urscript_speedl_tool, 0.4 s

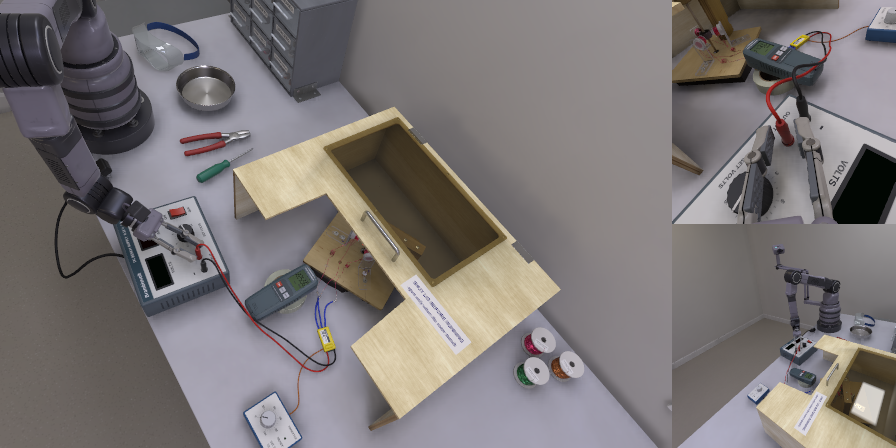R -141 771 390, 86 46 -23, -26 -1 -97, 21. Camera 868, 15 84 52, 98 -18 0

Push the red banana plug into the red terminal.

speedl(in_tool([0.030, -0.001, -0.103, 0.00, -0.30, 0.00]), a=5)
rq_move(101)
